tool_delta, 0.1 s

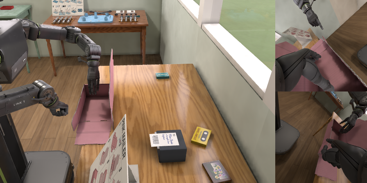R -353 675 839, 2 98 -21, 21 20 96, 0, tips 22 70 73, 22 120 82, 4 34 54, -9 32 49, -20 31 46. L -253 684 1132, -1 100 0, -5 0 100, 81, tips 12 11 103, 18 -88 105, 3 -90 105, -10 -90 102, -23 -87 86. Base. Camera 1567, 0 53 85, 100 1 0

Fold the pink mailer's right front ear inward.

R500495510504498498500t500500500i500500499m500500500r500500500l499500500 L500493527500500501500t500500500i500499500m500500500r500500500l500499499
